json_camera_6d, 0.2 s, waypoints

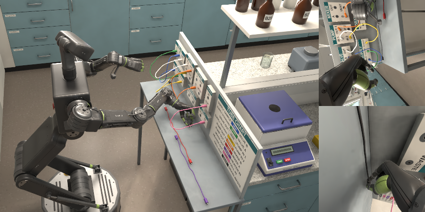R 176 102 1975, 23 96 -16, 96 -20 20, 3, tips 15 33 125, 16 58 127, 6 44 75, -10 40 66, -21 39 60. L -125 -233 2123, 24 -3 97, -93 -29 23, 12, tips 15 -28 124, 15 -66 126, 7 -43 74, -10 -40 66, -22 -39 60. Base. Camera 1373, 7 -75 -66
{"right": {"position": [0.176, 0.102, 1.975], "rotation": [-0.162, 0.202, 0.966, 0.959, -0.198, 0.202], "gripper": 0.003, "thumb": [0.015, 0.033, 0.125], "index": [0.016, 0.058, 0.127], "middle": [0.006, 0.044, 0.075], "ring": [-0.010, 0.040, 0.066], "little": [-0.021, 0.039, 0.060]}, "left": {"position": [-0.125, -0.233, 2.123], "rotation": [-0.272, 0.958, 0.092, -0.931, -0.286, 0.225], "gripper": 0.012, "thumb": [0.015, -0.028, 0.124], "index": [0.015, -0.066, 0.126], "middle": [0.007, -0.043, 0.074], "ring": [-0.010, -0.040, 0.066], "little": [-0.022, -0.039, 0.060]}, "base": [0.000, 0.000, 0.000]}

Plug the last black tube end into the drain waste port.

{"right": {"position": [0.176, 0.103, 1.976], "rotation": [-0.162, 0.205, 0.965, 0.960, -0.194, 0.202], "gripper": 0.001, "thumb": [0.016, 0.045, 0.121], "index": [0.018, 0.045, 0.122], "middle": [0.006, 0.044, 0.072], "ring": [-0.010, 0.040, 0.063], "little": [-0.021, 0.039, 0.057]}, "left": {"position": [-0.125, -0.234, 2.124], "rotation": [-0.271, 0.958, 0.092, -0.932, -0.285, 0.225], "gripper": 0.012, "thumb": [0.015, -0.027, 0.125], "index": [0.015, -0.066, 0.125], "middle": [0.006, -0.044, 0.074], "ring": [-0.010, -0.040, 0.066], "little": [-0.021, -0.039, 0.060]}, "base": [0.000, 0.000, 0.000]}
